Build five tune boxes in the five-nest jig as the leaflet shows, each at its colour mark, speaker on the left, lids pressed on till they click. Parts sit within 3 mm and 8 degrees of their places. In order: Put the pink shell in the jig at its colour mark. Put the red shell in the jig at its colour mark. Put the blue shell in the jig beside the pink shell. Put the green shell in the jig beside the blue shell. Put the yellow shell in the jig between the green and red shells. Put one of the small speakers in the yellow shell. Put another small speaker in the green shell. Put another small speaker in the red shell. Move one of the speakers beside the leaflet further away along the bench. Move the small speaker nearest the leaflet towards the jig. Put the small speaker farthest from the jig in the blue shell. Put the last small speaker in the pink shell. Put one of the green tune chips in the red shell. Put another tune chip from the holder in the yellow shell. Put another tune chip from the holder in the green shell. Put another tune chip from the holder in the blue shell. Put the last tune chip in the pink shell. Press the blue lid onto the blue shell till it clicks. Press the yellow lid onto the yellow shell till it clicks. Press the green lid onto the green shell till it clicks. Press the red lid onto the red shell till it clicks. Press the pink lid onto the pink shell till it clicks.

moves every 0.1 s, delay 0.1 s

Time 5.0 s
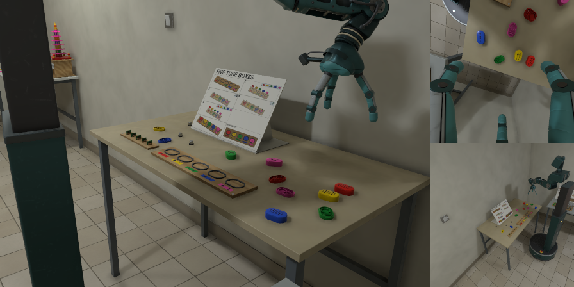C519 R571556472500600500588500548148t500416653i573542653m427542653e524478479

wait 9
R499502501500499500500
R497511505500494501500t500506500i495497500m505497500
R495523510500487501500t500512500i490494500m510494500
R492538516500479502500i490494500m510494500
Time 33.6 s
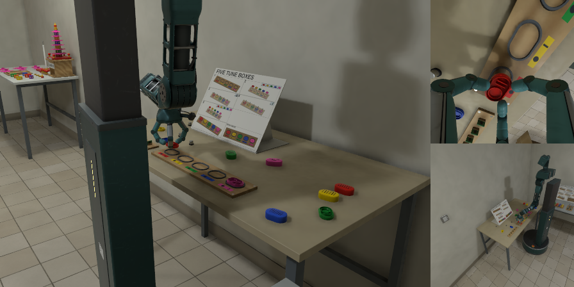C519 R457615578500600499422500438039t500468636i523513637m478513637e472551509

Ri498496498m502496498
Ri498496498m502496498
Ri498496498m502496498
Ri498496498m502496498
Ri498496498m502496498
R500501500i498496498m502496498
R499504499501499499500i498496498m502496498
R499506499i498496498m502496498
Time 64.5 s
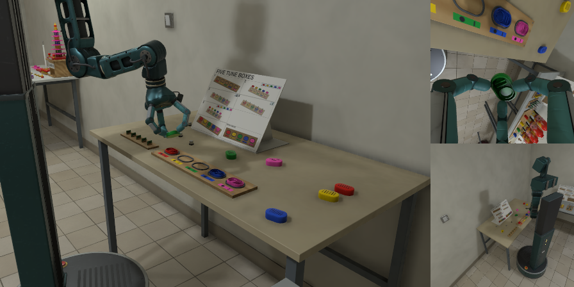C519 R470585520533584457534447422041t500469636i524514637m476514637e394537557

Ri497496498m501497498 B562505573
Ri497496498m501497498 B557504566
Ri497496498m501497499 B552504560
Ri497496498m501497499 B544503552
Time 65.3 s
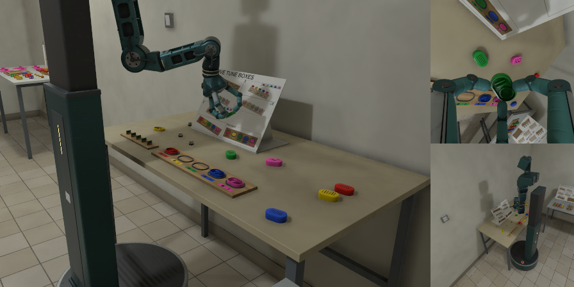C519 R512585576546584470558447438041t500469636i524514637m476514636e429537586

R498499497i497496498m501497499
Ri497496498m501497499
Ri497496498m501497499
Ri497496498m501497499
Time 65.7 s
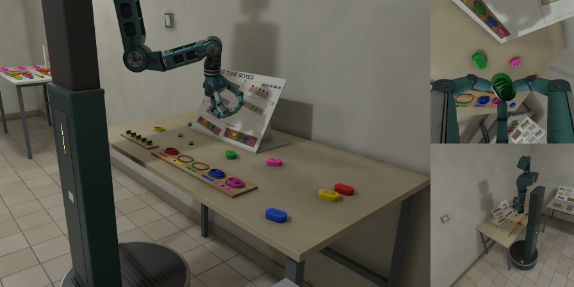C519 R512585576546584471558447438041t500469636i524514637m476514636e431537588

Ri497496498m501497499
Ri497496498m501497499
Ri497496498m501497499
Ri497496498m501497499
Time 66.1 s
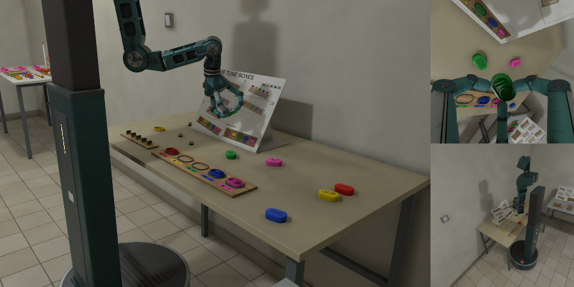C519 R512585577546584471558447439041t500469636i524514637m476514636e431537588

Ri497496498m501497499
Ri497496498m501497499 B500500500
R499502499501504500500i497496498m501497499
R497504496503511499500i497496498m501497499
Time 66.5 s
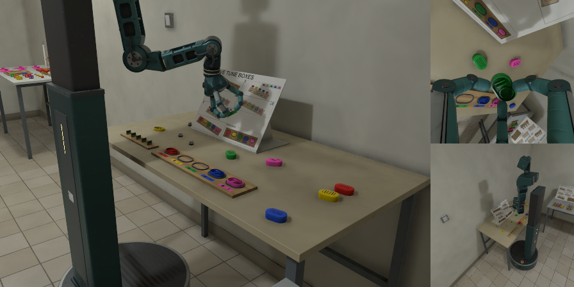C519 R512585577546584471558447438041t500469636i524514637m476514636e431537588

R494507491505520499500i497496498m501497499
R491509487507528498500i497496498m501497499
R489511485508532498500i497496498m501497499
R489511485508534497500i497496498m501497499
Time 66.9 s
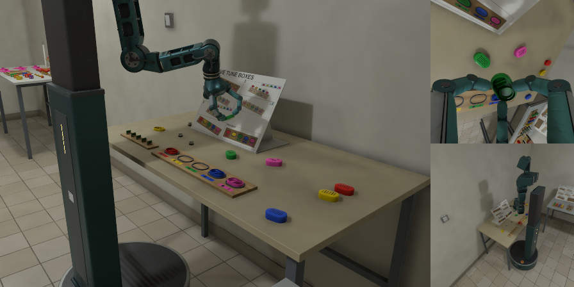C519 R509588572537586464533452419041t500469636i524514637m476514636e429537588

R490511485508534497500i497496498m501497499
R490511485509533497500i497496498m501497499
R490511485509533497500i497496498m501497499
R489510485508534497500i497496498m501497499
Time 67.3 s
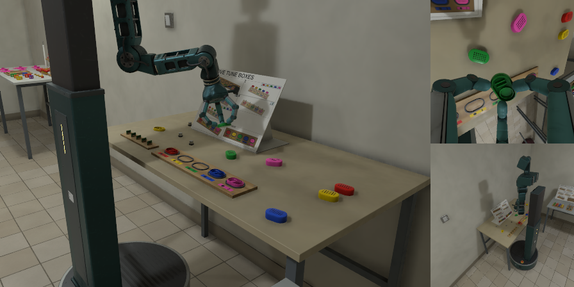C519 R504593566521590461487463408041t500469636i524514637m476514636e426537588

R489510485508533497500i497496498m501497499
R489511485508533497500i497496498m501497499
R489511485508533496500i497496498m501497499
R489510485508533496500i497496498m501497499
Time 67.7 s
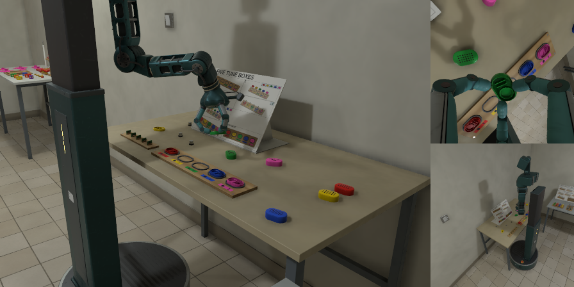C519 R499598559506594465442475423041t500469636i524514637m476514636e424537588

R488510485508533496500i497496498m501497499
R488510485508534496500i497496498m501497500
R488511485507533496500i497496498m501497500
R489511485507533496500i497496498m501497499
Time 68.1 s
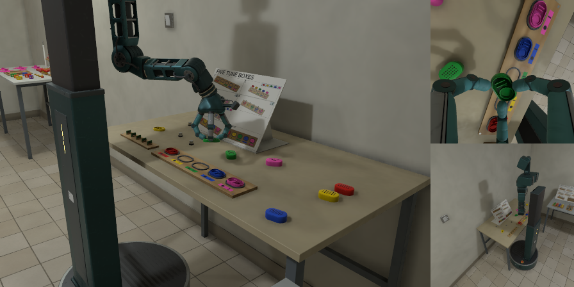C519 R494602553497597477410487458041t500469636i524514637m476514637e422537589

R489511485508533495500i497496498m501497499
R488513486508533495500i497496498m501497499
R489516489507531495500i497496498m501497499
R492517492506529495500i497496498m501497499
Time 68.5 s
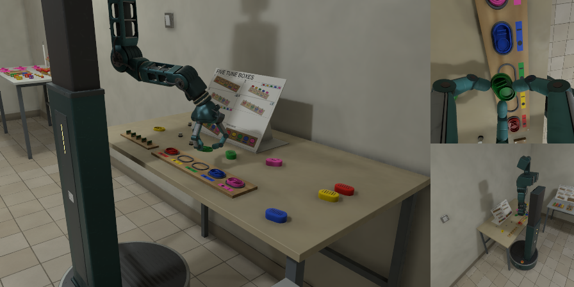C519 R489608547496600491400496505041t500469636i524514637m476514637e420537590

R494516495505523496500i497496498m501497499
R496514498504516497500i497496498m501497499
R498509500502509498500i497496498m501497499
R500503501501504499500i497496498m501497499
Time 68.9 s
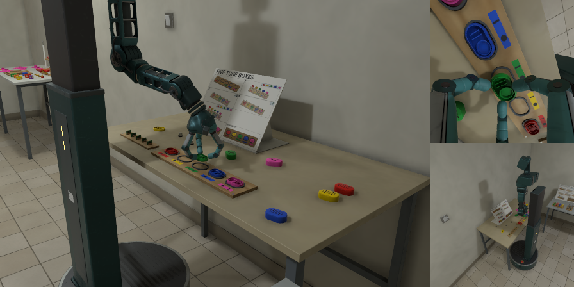C519 R487614546500600500406500535041t500469636i524514637m476514637e420537590

Ri497496498m501497499
Ri497496498m501497499
Ri497496498m501497499
Ri497496498m501497499
Ri497496498m501497499
Ri497496498m501497499
Ri497496498m501497499
R499502500500498501500i497496498m501497499
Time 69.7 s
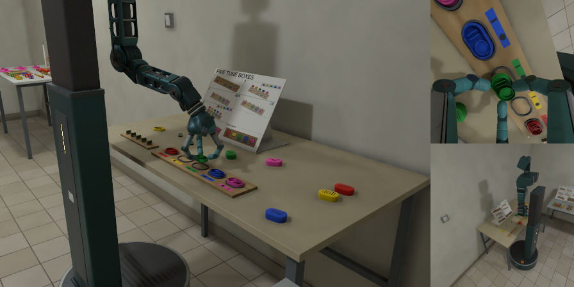C519 R487615546500600500407500536041t500469636i524514637m476514637e420537590

R499504500500496502500i497496498m501497499
R499506501500495503500i497496498m501497499
R499507501500496502500i497496498m501497499
R499507501501497501500i497496498m501497499
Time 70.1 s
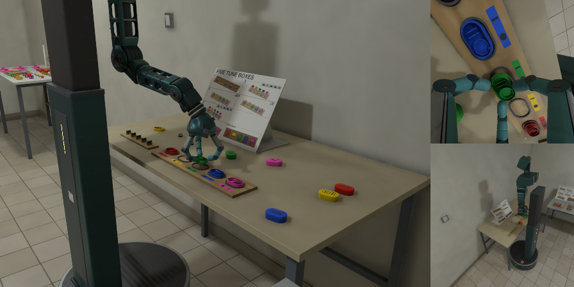C519 R486616546498600500405498532041t500469636i524514637m476514637e421537589

R500507500i497496498m501497499
R500506500i497496498m501497499
R500506500i497496498m501497499
R500506500i497496498m501497499
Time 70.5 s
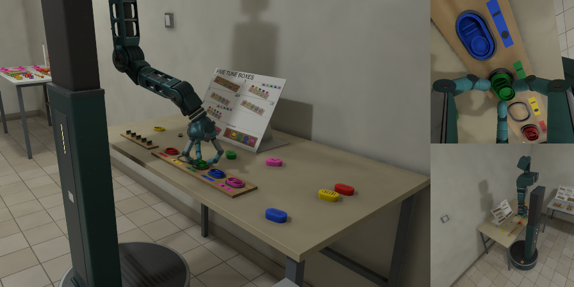C519 R486619546497600501404497529041t500469636i524514637m476514637e422537588

R500504500i497496498m501497499
R500502500i497496498m501497499
Ri497496498m501497499
Ri497496498m501497499
Ri497496498m501497499
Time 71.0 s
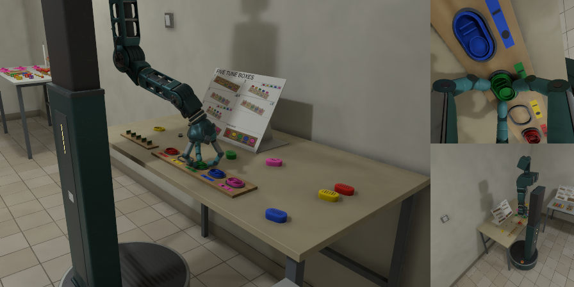C519 R486621546497600501405497529041t500469637i525514637m476514637e423537588

Ri497496498m501497499
Rt500501499i498498499m501498499
R500500500t500500501i500500501m499500500
Rt500499500i501501500
Rt500498503i502501500m498501500
Rt500497504i503502500m497502500
Rt500496506i506503505m493504505
Rt500495505i505503504
Rt500494504
Rt500492504
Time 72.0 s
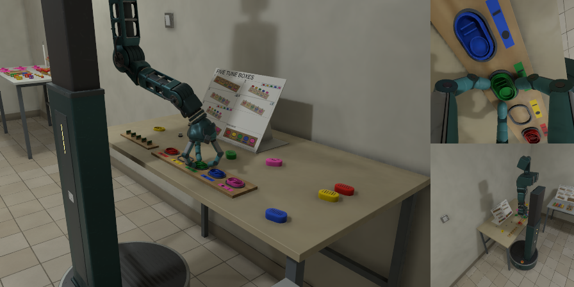C519 R486620546497600501404497529050t500468640i530517640m470517640e423537588

R500502500500500501500t500493502
Rt500495500
R500501500t500495499
R500498500
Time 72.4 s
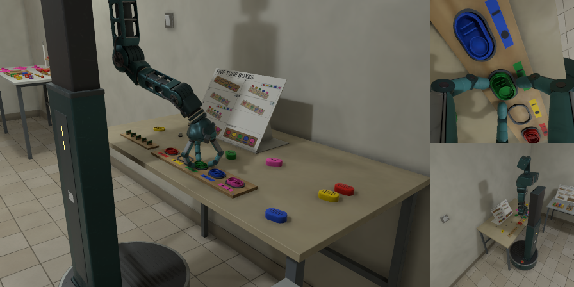C519 R486620546497600500404497529053t500466640i531518641m469518642e422537588

R500493500
R500487500t500501501
R500483502500498500500
R499479508500493502500t500502502
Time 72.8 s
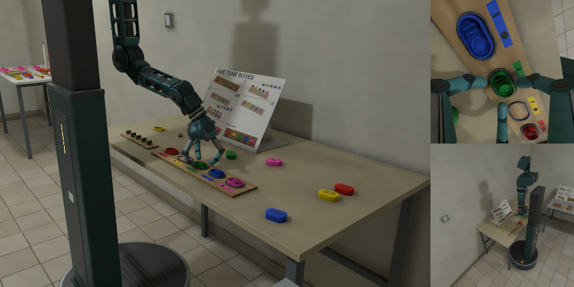C519 R486617546496600500404496529056t500463639i531518641m469518642e422537589

R496478519500486504500
R493480536501477505500
R490485549502470506500
R488493556502468506500
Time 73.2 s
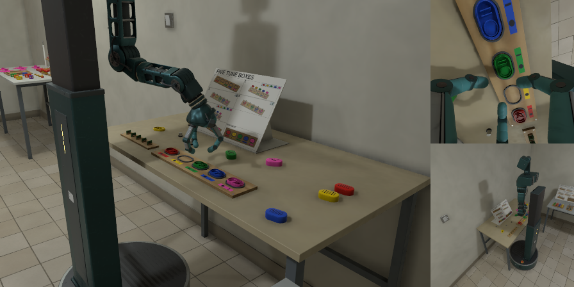C519 R484609555492600499401492510055t500465641i531518641m469518642e417537592

R486499557502469505500
R484502557503469505500
R484503557504468505500
R484503557505468505500
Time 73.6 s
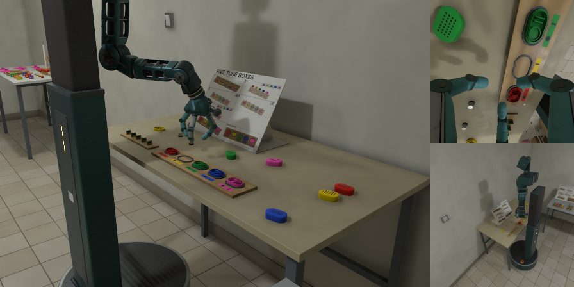C519 R478607578485599495408484464055t500465641i531518641m469518642e408536593

R482502558506468504500
R481502557505468504500
R479502556505468503500
R477501555506468502500
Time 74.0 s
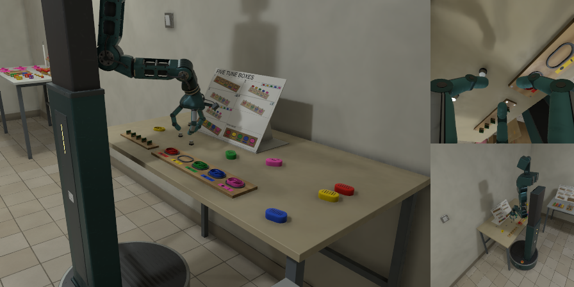C519 R471608602481598492436482425055t500465641i531518641m469518642e406536587

R475500554506469501500
R473499554506469500500
R471499553507469500500
R469498552507470499500
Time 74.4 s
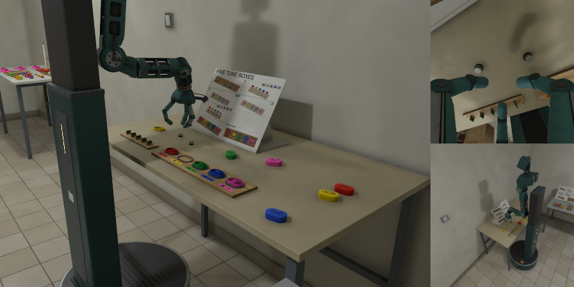C519 R460607625485598490478487403055t500465641i531518641m469518642e409536581

R468498551507470498500
R466500550507469497500
R467504546508471497500
R470510540507473496500
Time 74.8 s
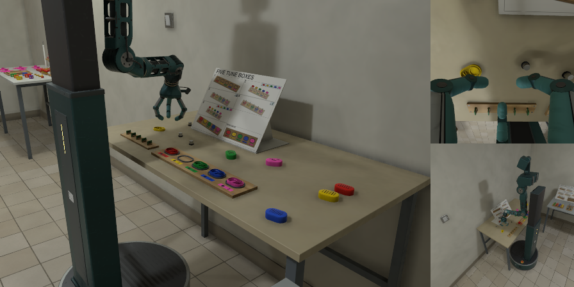C519 R447607647492599493523495403055t500465641i531518641m469518642e417537582

R475516531506476496500
R483518520504483497500
R492516510503490498500
hold
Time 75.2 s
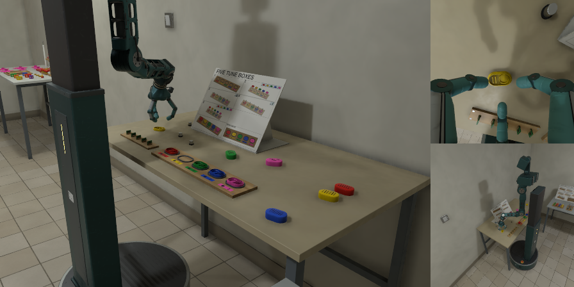C519 R437613660500600498554498416055t500465641i531518641m469518642e421537587

R499502501
hold
hold
hold
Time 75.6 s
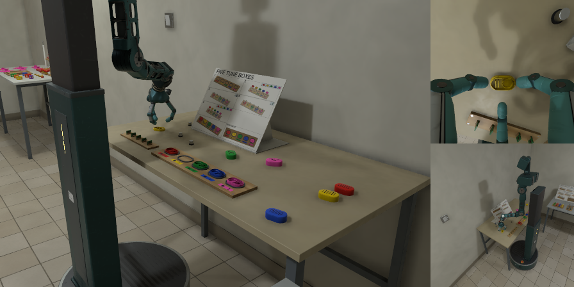C519 R436615661501600500557499418055t500465641i531518641m469518642e422537588

R501504500
R501509500
R501512500500499501500
R501513500
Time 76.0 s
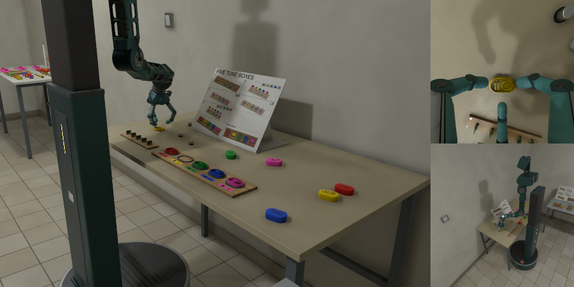C519 R436617661500600500557500418055t500465641i531518641m469518642e422537589

R501512500
R500511500
R500508500
R500506500
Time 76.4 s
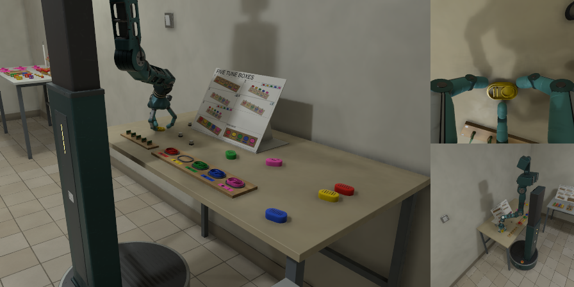C519 R436622661500600500558500418055t500465641i531518641m469518642e423537591

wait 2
Rt500499500
Rm500500499
Rt500501498i497499496m503498496
Rt500505496i496497496m504497495
Rt500505496m504497496
Ri496498498m504498498
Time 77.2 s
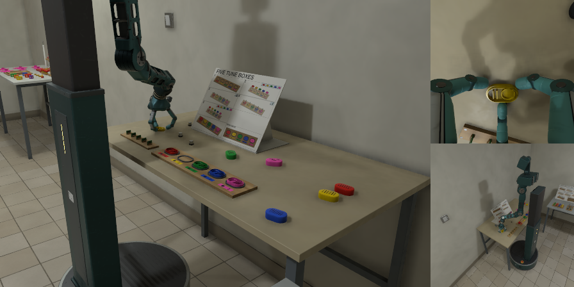C519 R436623661500600500558500418050t500466639i529516638m471517638e423537592

Rm504498500
Ri495497500m504497500
Rt500502500m504497500
Ri501500500m500500499
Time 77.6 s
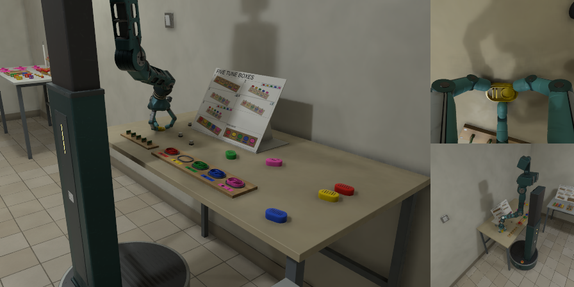C519 R436623661500600500558500418042t500469637i525515636m475514637e423537592

Rt500499500i498499499m502499499
Rt500501499i495497497m505497498
Rm505497498
Rt500502499
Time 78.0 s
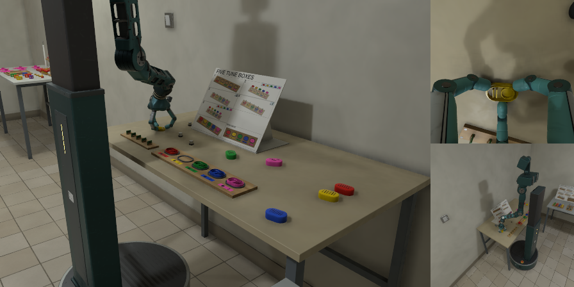C519 R436623661500600500558500418042t500469637i525514637m476514636e423537592

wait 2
R500496500
R500492500
R500488500
R500485499500499500500
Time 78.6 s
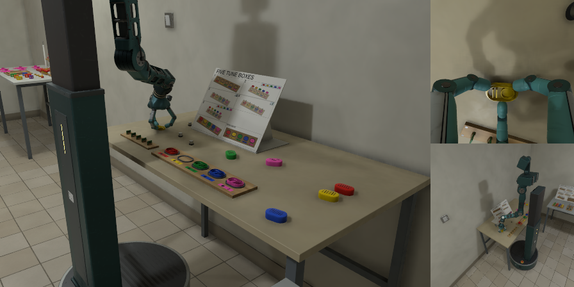C519 R436622661500600500558500418042t500469637i525514637m476514637e423537591

R502480495500493498500
R506477489500486497500
R512477479500477495500
R518478470500470493500
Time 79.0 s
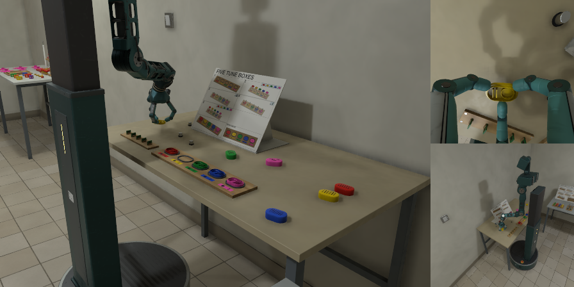C519 R437614658502600500566499425041t500469637i525514637m476514637e421537587

R523485462500467492500i495497497m506497497
R526493456500466492500
R528500453499466492500
R527503452499466491500
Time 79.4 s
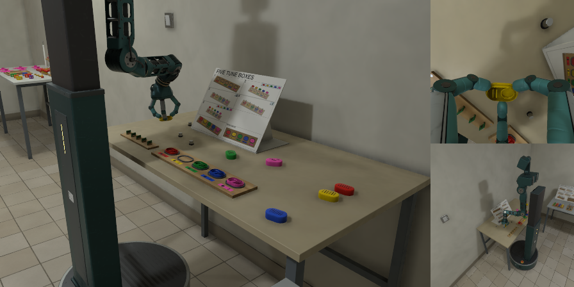C519 R447607643512599505592491462041t500469637i525514637m475514637e417537582

R527504452499466491500
R527504452499466491500
R526503452498466492500
R523502451496467493500
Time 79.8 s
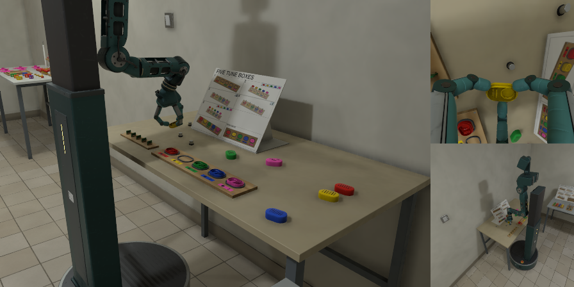C519 R459608623520597514597479511041t500469637i525514637m475514637e410536581

R519501450494466495500
R515500449493466496500
R511499448492466498500
R507498448491466500500
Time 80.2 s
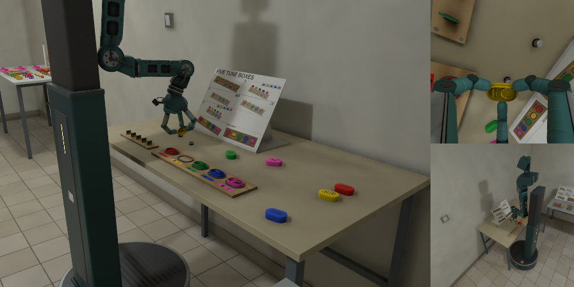C519 R467608602518596519579474556041t500469637i525514637m475514637e407536585

R506498448490466501500
R505498448489466501500
R505499450489466502500
R504503454489467502500
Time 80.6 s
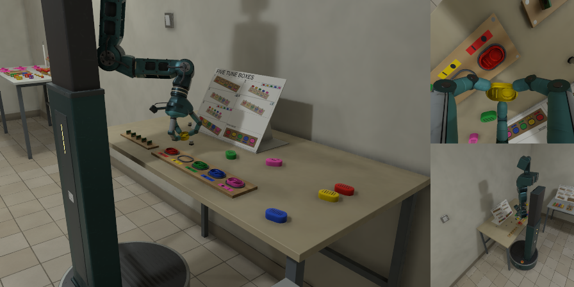C519 R469607580509599515542483589041t500469637i525514637m475514637e406536589

R504509462490469502500
R503515471491472502500
R503517482493479501500
R502516491495485500500
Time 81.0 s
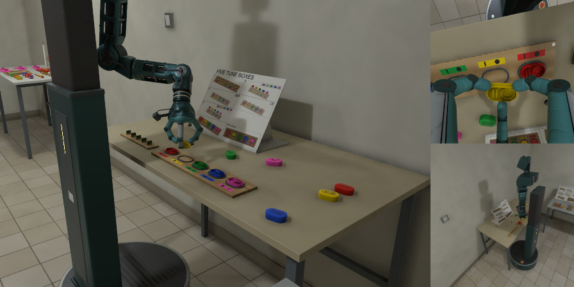C519 R470610564500600504499496600041t500469637i525514637m475514637e407536592

R502510496497492500500
hold
R501501500
R500501500500500499500
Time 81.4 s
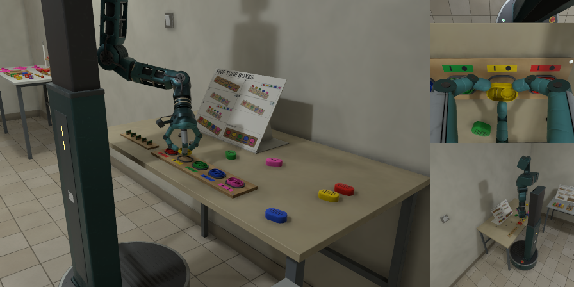C519 R471615561499600500485500599041t500469637i525514637m475514637e407536592

R500500500
Ri495497498
hold
hold
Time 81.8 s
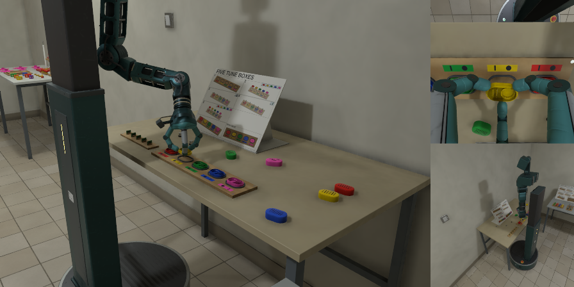C519 R471615561500600500485500599041t500469637i525514637m475514637e407536592

R500503501500497499500
R500505501501495498500
R500506501501496499500
R501507500500497499500
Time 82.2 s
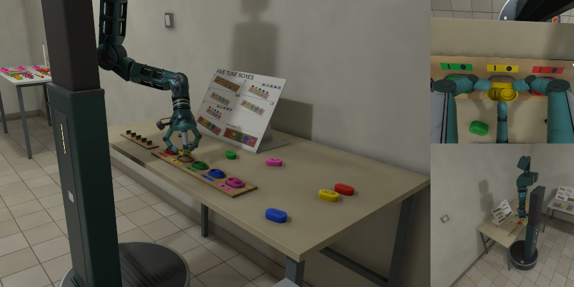C519 R471616561501600501481499598041t500469637i525514637m475514637e406536592

R501507500500498499500
R500507500
R500506500
R500505500
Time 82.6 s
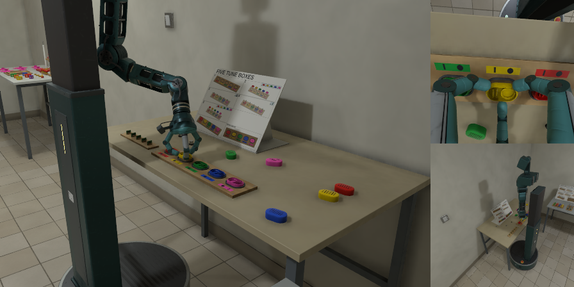C519 R471619562502600501479499598041t500469637i525514637m475514637e407536592

R500505500
R500504500
hold
Rm506496497
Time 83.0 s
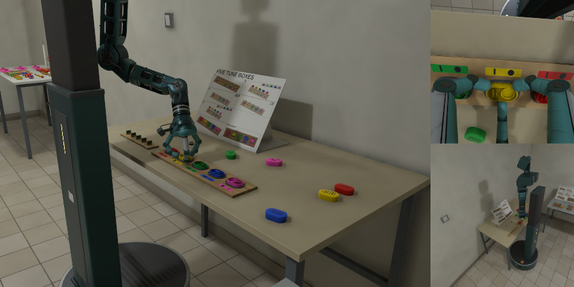C519 R471621561502600501479499598042t500469637i525514637m475514637e408536592

Rm506496497
Rm506496497
Rt500501499i496498498m504497497
R500500500t500501500i499499500m502499500
Rt500499500i501500500m499500500
R500499500t500498500i501501500m499501500
Rt500497500i502501500m498501500
Rt500496503i506503503m495503503
Ri506503504m494503504
hold
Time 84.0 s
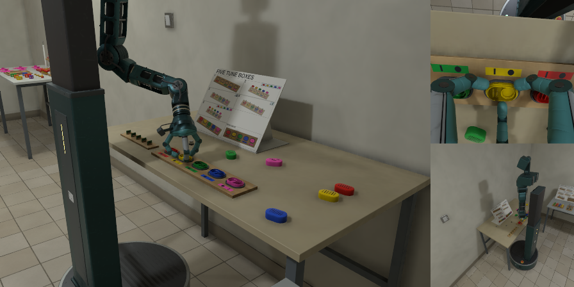C519 R471621561502600501479500598049t500466638i528516639m472516638e407536592

Rm498501502
Rt500503499i499499497m503499496
R500498500t500511497i494496497m508495496
R500494500t500513497i491495497m510494496
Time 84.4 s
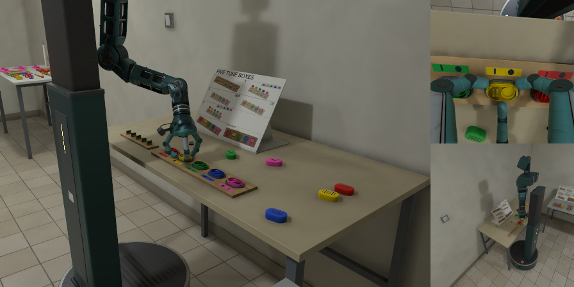C519 R471620561502600501479499598050t500466639i529516638m471517639e407536592

R500488500t500498500i491495499m509495499
R500484501i495497500m505497500
R501481507t500491502i496497500m504497500
R503480515499499501500t500499499i498499499m502499499
